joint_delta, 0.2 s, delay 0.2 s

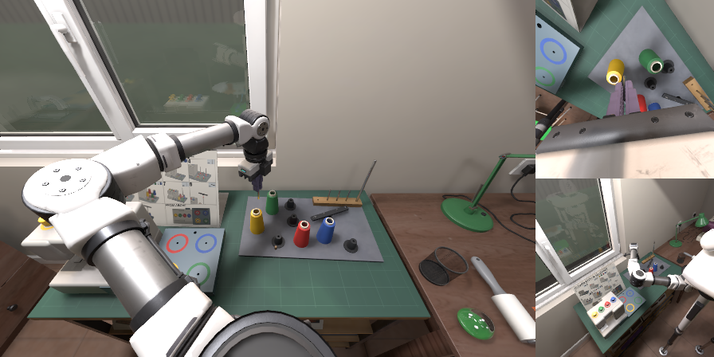R joints -59 107 90 106 73 85 80, 718 34 205, 0 -1 -100, 80 -60 0, 5. Torso joints 621. Base. Head 0 42. Camera 254 0 660, 74 0 -67, 0 -100 0

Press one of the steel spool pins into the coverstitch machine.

R361484501546518495565495 B500500500
